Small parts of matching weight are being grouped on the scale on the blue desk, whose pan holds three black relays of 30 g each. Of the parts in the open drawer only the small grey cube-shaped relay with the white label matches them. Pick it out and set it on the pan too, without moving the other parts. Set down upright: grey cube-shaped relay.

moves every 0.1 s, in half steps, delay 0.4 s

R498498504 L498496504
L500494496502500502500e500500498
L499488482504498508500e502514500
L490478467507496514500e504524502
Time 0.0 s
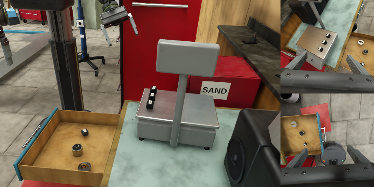C531 R375582424500600500400500508110e347554487 L486572473541573446409532474110e514496542

L481464453509498521497e506546494
R496498502 L465454446510502525500e509580491
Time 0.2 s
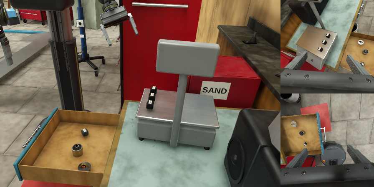C531 R375582424500600500400500508110e347554487 L486572472541574446409532475110e514496541

L451450447508508530492e504604472
L439460452506510528500
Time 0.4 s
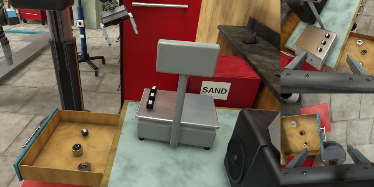C531 R375582424500600500400500508110e347554487 L485570468538577449408528474110e514498541

L437476458503512520486
L438502464501510514500
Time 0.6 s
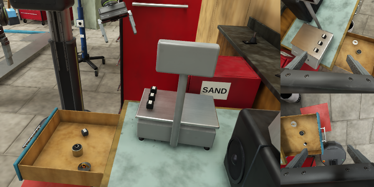C531 R375582424500600500400500508110e347554487 L482565462530583452405520475110e515505540

R498498502 L442524469497506510492
L446544473496498508500
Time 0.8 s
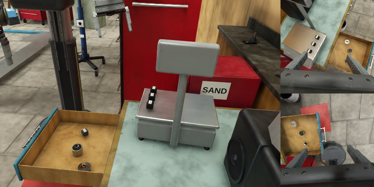C531 R375582424500600500400500508110e347553487 L476560456519586453403510479102e515518535

L449556479497492510491
L447570483495486512500
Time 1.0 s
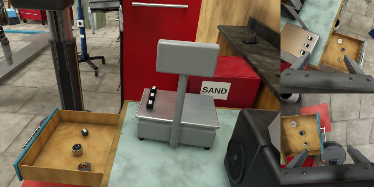C531 R375582424500600500400500508110e347554487 L469560452511588453401504483095e510535527

L449580489495480512492
L452588495495476512500
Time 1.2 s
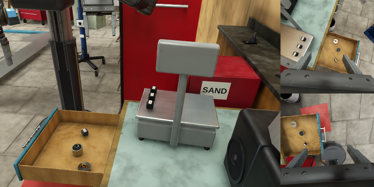C531 R375582424500600500400500508110e347553487 L463565448508588452401501483087e503550522

L456592503497474510492
L461594510498474508500
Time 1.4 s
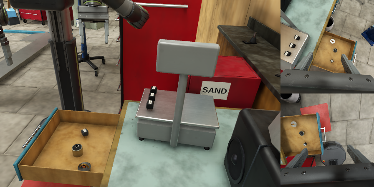C531 R375582424500600500400500508110e347553487 L458572446506587451402495479078e493564519

L465596516498472508494
L469596520498474504500
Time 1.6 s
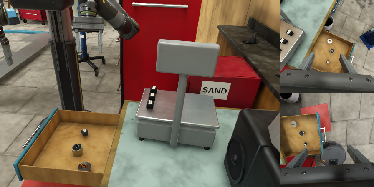C531 R375582424500600500400500508110e347553487 L452582445507587451405490470070e481577521

L474596526500476500495
L478598531500476498500
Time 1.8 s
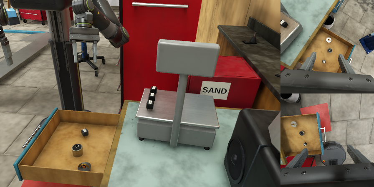C531 R375582424500600500400500508110e347553487 L448593446508587451409487461062e469588526

L480596535500480494500
L480594537501484490500
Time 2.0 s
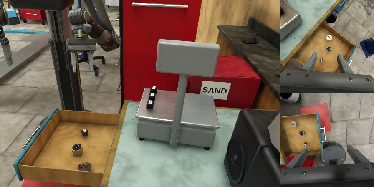C531 R375582424500600500400500508110e347553487 L445604447511587452414485452056e456595534

L480594537501488488500
L480594535501494488500
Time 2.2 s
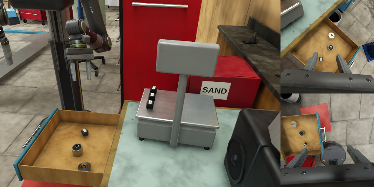C531 R375582424500600500400500508110e347553487 L442615451516587453418485444051e445599541

L478594533501498488500
L474594528501502488500
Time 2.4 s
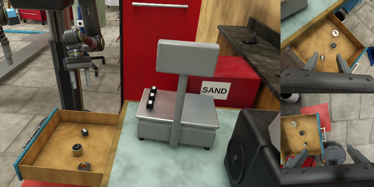C531 R375582424500600500400500508110e347553487 L441625455522587455421488439051e435600549

L471596522501506490500
L479596509500508492500
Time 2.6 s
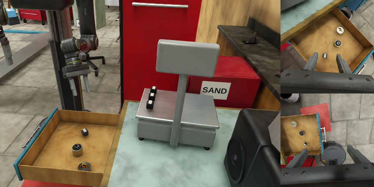C531 R375582424500600500400500508110e347553487 L438636458527586457423493437051e426601555

L488596497500508496500
L501586484500506498500
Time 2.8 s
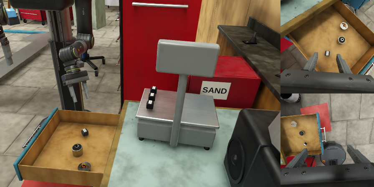C531 R375582424500600500400500508110e347553487 L436647461531585457422497437051e420600558

L515572475
L521554475
